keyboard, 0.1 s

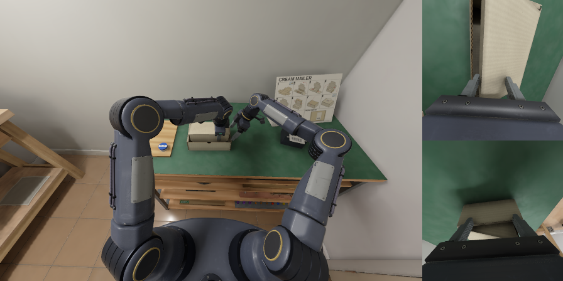R 120 571 549, -44 90 0, -3 -1 -100, 90. L 39 543 520, 0 94 33, -1 -33 94, 58. Base. Camera 656, 0 76 65, 100 0 0

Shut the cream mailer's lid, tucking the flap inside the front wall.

L> d1 f3 s6 k3 z16
